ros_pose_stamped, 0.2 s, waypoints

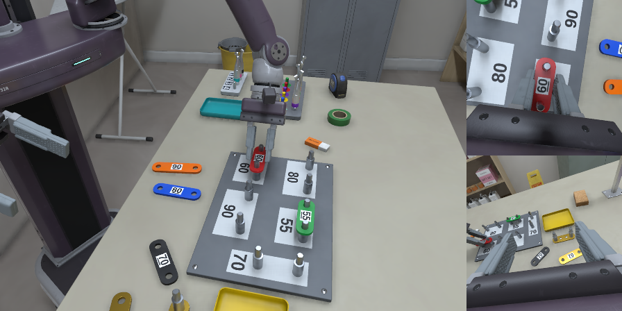R 479 -183 260, 83 42 -38, 42 -90 -8, 94. L 528 231 58, 23 -45 -86, -88 -47 1, 31. Camera 895 -271 557, -52 58 -63, 76 65 -2
right_pose: {position: {x: 0.4785, y: -0.1830, z: 0.2597}, orientation: {x: -0.815, y: -0.155, z: -0.537, w: 0.154}}
right_gripper: {position: 0.0940}
left_pose: {position: {x: 0.5279, y: 0.2314, z: 0.0583}, orientation: {x: 0.827, y: -0.498, z: 0.222, w: 0.138}}
left_gripper: {position: 0.0313}

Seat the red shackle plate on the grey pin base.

right_pose: {position: {x: 0.4791, y: -0.1833, z: 0.2595}, orientation: {x: -0.815, y: -0.155, z: -0.537, w: 0.154}}
left_pose: {position: {x: 0.5289, y: 0.2305, z: 0.0572}, orientation: {x: 0.827, y: -0.498, z: 0.222, w: 0.138}}
left_gripper: {position: 0.0463}
